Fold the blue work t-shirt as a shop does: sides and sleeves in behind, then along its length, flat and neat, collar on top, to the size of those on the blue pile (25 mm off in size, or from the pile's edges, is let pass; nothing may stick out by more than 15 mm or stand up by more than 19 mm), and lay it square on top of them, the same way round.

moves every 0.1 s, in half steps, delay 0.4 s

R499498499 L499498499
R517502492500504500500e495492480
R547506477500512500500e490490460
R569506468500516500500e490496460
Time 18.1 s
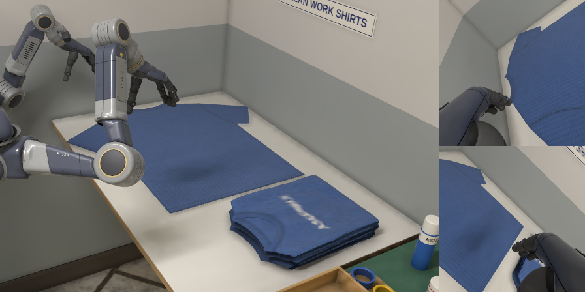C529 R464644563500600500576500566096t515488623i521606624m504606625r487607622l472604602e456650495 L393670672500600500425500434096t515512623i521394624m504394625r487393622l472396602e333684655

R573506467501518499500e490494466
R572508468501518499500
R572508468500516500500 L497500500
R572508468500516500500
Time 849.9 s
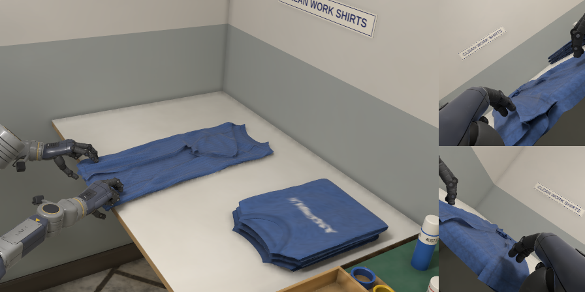C529 R436725566539572558540431560075t514502624i524592625m506592625r490540566l478539560e386702445 L407725612568572514430570485074t515498624i524409626m506408625r490460566l479461560e372670542

R501498504e504502504
Re501502501 L500500500
L499500499
hold
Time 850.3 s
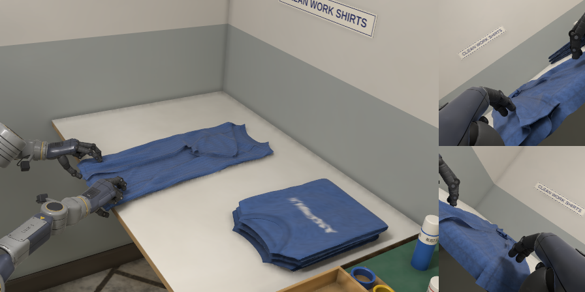C529 R438725568539572557540431560075t514502624i524592625m506592625r490540566l478539560e390702447 L410725613568572514430570485074t515498624i524409626m506408625r490460566l479461560e373670543

hold
hold
R496498498t501505500i500495500m500495500 L496500501t500494500i500504500m500505500
Rt501512500i500488500m500488500 L493498501499500501500t500487500i500511500m500512500
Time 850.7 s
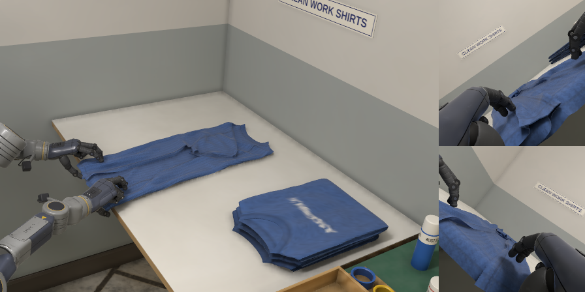C529 R438725569539572557540431560075t514502624i524592625m506592625r490540566l478539560e391702447 L411725613568572514430570485074t515498624i524409626m506408625r490460566l479461560e373670543

R496498496i500488500m500488500 Lt500487500i500511500m500512500
R496500496499500501500t500511500i500488500m500488500 L494498500501500501500t500488500i500511500m500512500
R494500497t500510500i500488500m500488500 L493500498t500490500i500512500m500512500
R494498497t500510500i500495500m500495500 L493500498t500491500i500511500m500507500
R496498496t499500500i500495500m500495500 L494500500499500501500t500494499i499504499m500503499r500500499l500500499
Rt500506499i500496499m500496499 L494498500t500493499i499503499m500503499r500500498
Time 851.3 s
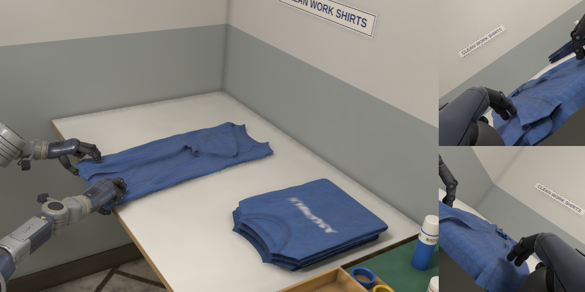C529 R438725568539572557540431560056t515511624i524582625m506582625r490540566l478539560e390702447 L410725613568572514429569485055t515488624i524418626m506418625r490460566l479461560e373670543

R497500497497500500500t500506499i500494499m500495499r500500498l501500498 L494498500t500494499i500502499m500504499l500500498
R496500496t500508499i500495499m500495499r500500497 L494498500r500499498l500500498
R494498497l500500497 L493500501t500496500i500502500r500499498l500500498
R494498497t500504499i499497500m500496499r500500497 L492500500500500503500t500496499i500502500m500502500r500499498
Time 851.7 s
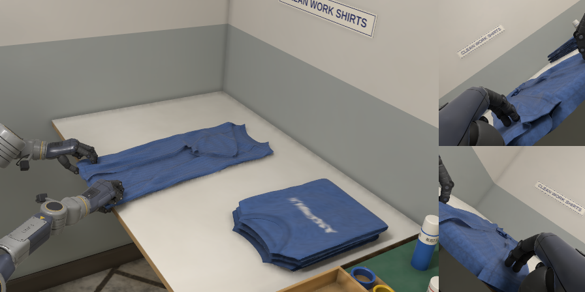C529 R437725567538573557541431560038t516519625i524572626m506573625r490540566l478539560e391701446 L409725613567573514429568485035t515479624i524429626m506428625r490460566l479461559e372670542

R496500496499500501500t500504499i499496500r500501498l500500498 Li500502500m500502500r500500498l501500498
R496500496m500496500r500501498l500501498 L494498500t500496499i500503500m500503500r500500498l501499498
Rt500502500r500501497l501501498 L494500500t500496500i500504500m500503500r500500497l501499498
R496500496l501501498 L494500500t500498500i500503500l500499498
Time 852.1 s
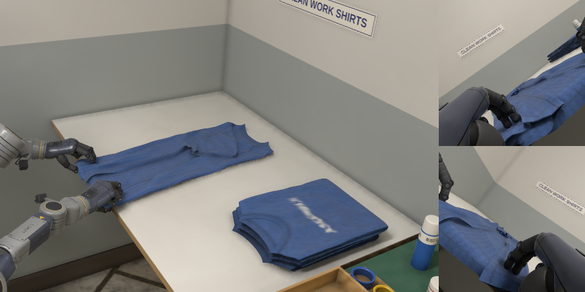C529 R437725566538573556541432561028t516525624i524567625m506568625r490540563l479539558e392700445 L408725613567573514429568485028t515474624i524431625m506431624r490459563l478460557e372670542

R497500497499500501500i500497499l500501498 L494500500r500499497l500500498
R497502500m500497499l500500499 Lt500501501m500502500r500499499l500500499
R497502500t500499500i500497500 L496500498
R494502497r500500501l500499501 L494500497r500500501l500500501
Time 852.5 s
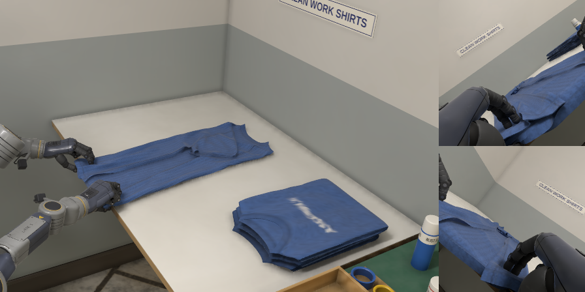C529 R437724566538574556541433561022t516528623i523565625m506566625r490541561l479540555e392699444 L407725613566574514428567485021t516470623i524433625m506433624r490459561l479460555e372670542

R493502498t499498501i500498500m500498500r500500502l500499502 L493500498i500502500m500503500
R493502498 L492500497r500501502l500500502
R492502497t500498501r500500502l501500502 L492500497t500501500m500502500r500501502
R492502497r500499502l501500502 L492500497r500501503l501501502
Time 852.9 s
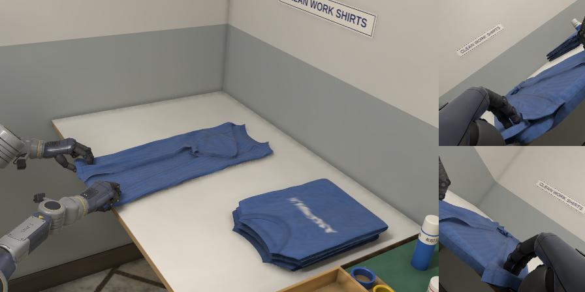C529 R436724565537574556542433562021t516529623i523565625m507565625r490541559l479541553e393698444 L407725612566574514428567485020t515470624i524434625m506434625r490458559l479460553e372670542

R493502498m500497499r500499502e503496497 L492500497l501501502
R493502498r500499502e510492496 L493500496r500500502
R493502498l500500501e511490495 L493502496l500500501
R494502497e511492495 Lt500501500r500500501l500500501
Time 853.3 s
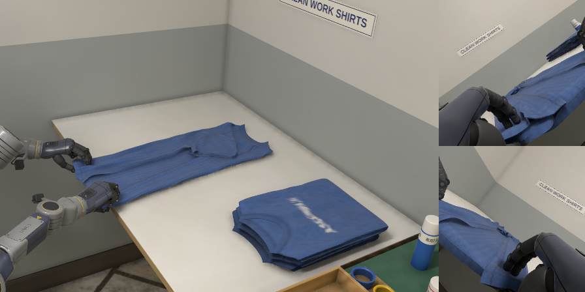C529 R435724565537574556542433562024t515527624i524565625m507566626r490541561l478540555e392698443 L405724612566574514428567485020t515470624i524434625m507434626r490459561l478460555e372670541

Rr500500501e509496497 L494500500r500500501l500500501
Rl500500501 Lr500500501
hold
Lr500500501
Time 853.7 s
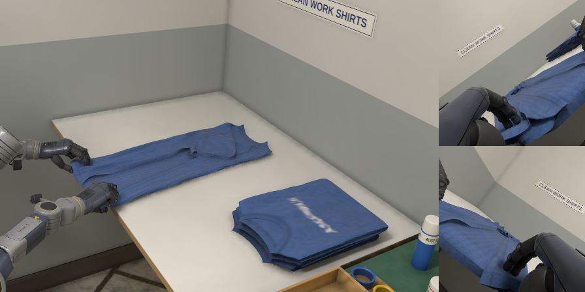C529 R435724564537574556542433562024t515526624i524565625m507566626r490540563l479540557e393697442 L404725611566574514428567485021t515471624i524435625m507434626r490459563l479461557e371670540

Rt500501500i500497500 Lt500498500m500503499l500500501
R497500500t501512497i499492498m499492497r500500499l500500499 L500500500t501488497i499507498m499508497r500500499l501500500
R497498503t502525491i498485495m499485494r500501498l500500498 L500498500t502475491i498514496m499514494r500500497l500500498
R497498503t503530488i497483494m499483493r500500497 L500496500t503471488i498516495m499516493l501500497
R499498501i498486495m499486494r500500497l501501498 L501496501t503478490i498514495m499514494r500500497
